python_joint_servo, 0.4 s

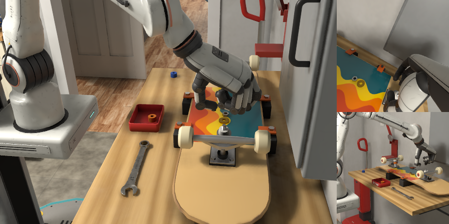R joints 25 10 103 21 46 -54, 644 -156 144, 0 13 -99, 100 -1 0, 20, tips 24 38 155, 24 95 156, 9 62 105, -14 57 94, -31 56 84. Torso joints 492. Base. Camera 647 -903 573, -16 85 -50, 99 16 -4
arm.servo_j([0.437, 0.178, 1.792, 0.370, 0.798, -0.949])
arm.gripper.move(0.020)
arm.move_thumb(0.024, 0.038, 0.155)
arm.move_index(0.024, 0.095, 0.156)
arm.move_middle(0.009, 0.062, 0.105)
arm.move_ring(-0.014, 0.057, 0.094)
arm.move_little(-0.031, 0.056, 0.084)
torso.move(0.492)
base.move(0.000, 0.000, 0.000)

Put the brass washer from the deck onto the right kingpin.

arm.servo_j([0.206, 0.098, 1.925, 0.106, 0.581, -0.520])
arm.move_ring(-0.014, 0.057, 0.093)
arm.move_little(-0.030, 0.056, 0.084)
